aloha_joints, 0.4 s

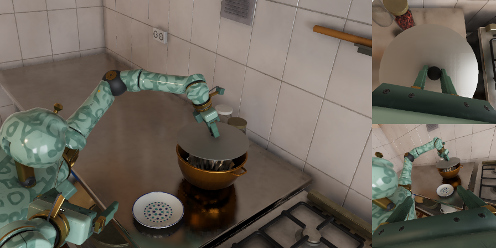R joints 99 29 -4 134 -104 105 -4, 395 -94 372, 14 94 -30, 98 -17 -9, 110. L joints -4 126 32 81 -100 86 15, 656 502 221, 38 20 -90, 47 -88 0, 31. Torso joints 69. Camera 625 -634 881, -6 87 -49, 99 10 7
[-0.063, 2.200, 0.552, 1.405, -1.744, 1.505, 0.261, 0.28, 1.734, 0.513, -0.076, 2.331, -1.818, 1.829, -0.067, 1.00, 0.069]

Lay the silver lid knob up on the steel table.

[0.254, 2.052, 0.371, 1.656, -1.940, 1.673, 0.417, 0.00, 1.735, 0.513, -0.076, 2.331, -1.817, 1.829, -0.066, 1.00, 0.069]
